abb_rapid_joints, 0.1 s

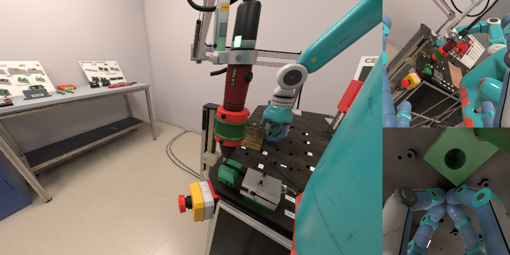R joints 31 112 -81 119 -93 37 33, 211 -556 863, 0 0 -100, -96 27 0, 7, tips 0 -10 121, 9 0 121, 0 10 121, -10 0 121. L joints 42 81 -45 116 -1 46 -96, 382 178 1176, 0 -100 1, 0 1 100, 126, tips 0 73 123, 73 0 123, 0 -73 123, -73 0 123. Torso joints 494. Base. Head -46 28. Camera 139 -65 1116, 62 -64 -46, -72 -70 0
T_ROB_R: MoveAbsJ [30.6,112.2,-80.8,119.1,-92.6,36.9,33.4], vmax, fine, tool0;
T_ROB_R: g_MoveTo 6.8;
T_ROB_R: Set_thumb [0.0,-10.2,121.3];
T_ROB_R: Set_index [9.1,0.0,121.3];
T_ROB_R: Set_middle [0.0,9.9,121.3];
T_ROB_R: Set_ring [-9.6,0.0,121.4];
T_ROB_L: MoveAbsJ [42.4,81.0,-45.4,116.5,-0.7,46.3,-96.0], vmax, fine, tool0;
T_ROB_L: g_MoveTo 126.1;
T_ROB_L: Set_thumb [0.0,72.7,123.1];
T_ROB_L: Set_index [72.8,0.0,123.1];
T_ROB_L: Set_middle [0.0,-72.8,123.1];
T_ROB_L: Set_ring [-72.8,0.0,123.1];
Set_torso [493.6];
Set_base [0.0,0.0,0.0];
Set_head [-45.8,27.5];

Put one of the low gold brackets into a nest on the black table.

T_ROB_R: MoveAbsJ [30.5,112.0,-80.8,119.0,-92.6,36.9,33.4], vmax, fine, tool0;
T_ROB_R: g_MoveTo 17.3;
T_ROB_R: Set_thumb [0.0,-15.9,122.9];
T_ROB_R: Set_index [14.9,0.0,123.3];
T_ROB_R: Set_middle [0.0,14.6,123.0];
T_ROB_R: Set_ring [-14.8,0.0,123.1];
